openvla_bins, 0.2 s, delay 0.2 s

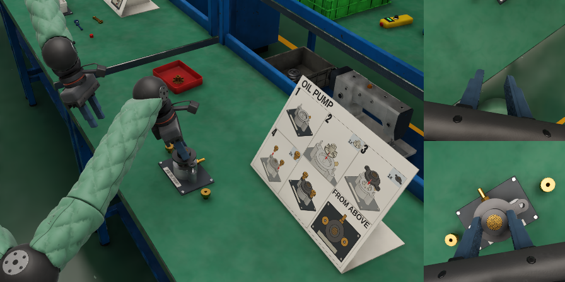R -77 24 1361, 35 68 64, 20 61 -76, 37. L -327 -62 1396, 33 79 51, -31 61 -73, 32. Camera 966, -1 -78 -63

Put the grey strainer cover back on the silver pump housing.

128 132 131 128 128 128 63 128 128 128 128 128 128 73
